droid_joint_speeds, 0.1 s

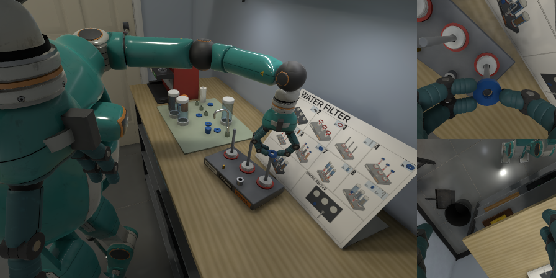R joints 101 109 -51 132 129 -104 -35, 260 -319 350, 0 0 -100, 0 100 0, 126, tips 0 -75 146, 12 74 147, -12 74 147. L joints 96 34 -68 63 -93 93 34, 584 88 151, 0 -1 -100, 97 -24 0, 23, tips 0 22 130, 12 -18 131, -12 -17 131. Torso joints 467. Base. Camera 398 -478 571, -1 83 -56, 100 4 5

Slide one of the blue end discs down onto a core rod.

[0.00, -0.01, 0.00, 0.00, 0.00, 0.00, 0.01, 0.00, 0.000, 0.000, 0.000, 0.000, 0.000, 0.000, 0.000, 0.000, 0.000, -0.03, -0.01, -0.01, -0.01, -0.02, -0.03, -0.01, 0.94, 0.000, 0.000, 0.000, 0.000, 0.000, 0.000, 0.000, 0.000, 0.000, 0.000, 0.000, 0.000, 0.00]
